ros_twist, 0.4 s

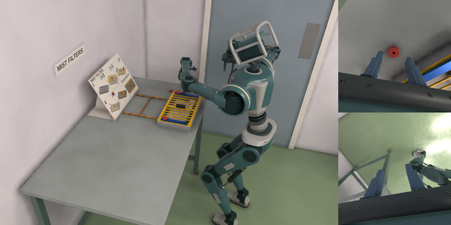R 311 -410 115, 0 0 -100, -100 -7 0, 46. L 513 -98 46, 0 1 -100, -80 61 1, 49. Base. Camera -371 1617 1171, 41 -71 -57, -86 -52 2

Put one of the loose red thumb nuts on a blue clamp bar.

right_twist: {linear: {x: 0.000, y: 0.000, z: 0.000}, angular: {x: 0.00, y: 0.00, z: 0.00}}
right_gripper: {position: 0.046}
left_twist: {linear: {x: 0.001, y: -0.005, z: -0.063}, angular: {x: 0.00, y: 0.01, z: -0.19}}
left_gripper: {position: 0.017}
cmd_vel: {linear: {x: 0.000, y: 0.000}, angular: {z: 0.000}}
